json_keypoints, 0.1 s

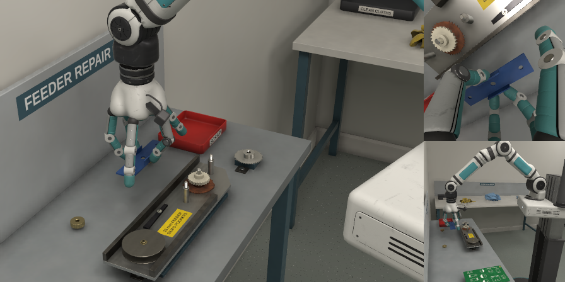R 639 149 98, -1 -1 -100, 94 34 -1, 33, tips 0 -25 146, 92 -30 144, 14 20 146, -14 19 146, -100 -33 140. Base. Camera -178 808 725, 60 -62 -50, -71 -70 2
{"arm": {"points": [639.3, 150.1, 218.0, 613.7, 140.5, 98.2, 663.5, 158.3, 97.8], "thumb": [0.0, -25.5, 146.0], "index": [91.9, -30.1, 143.6], "middle": [13.5, 19.7, 145.9], "ring": [-14.0, 19.5, 145.9], "little": [-99.7, -32.5, 140.1]}, "base": [0.0, 0.0, 0.000]}

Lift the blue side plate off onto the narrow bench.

{"arm": {"points": [664.1, 167.6, 183.5, 646.2, 160.9, 63.6, 681.9, 173.7, 63.5], "thumb": [0.0, -15.3, 141.1], "index": [89.5, -28.6, 144.6], "middle": [9.6, 10.8, 141.9], "ring": [-10.5, 10.9, 141.9], "little": [-100.1, -32.8, 140.2]}, "base": [-0.1, 0.0, 0.000]}
